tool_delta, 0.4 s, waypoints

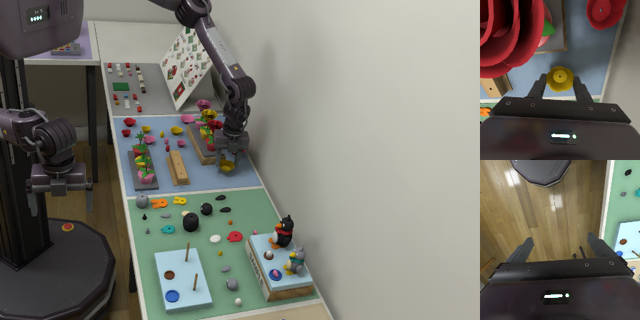R -296 802 804, 0 100 0, 97 0 26, 110. L 107 930 1236, -1 100 0, 99 1 16, 53. Base. Camera 975, 10 59 80, 99 -16 0

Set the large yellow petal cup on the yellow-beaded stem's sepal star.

R501500500 L495406415500500523499 B500500500
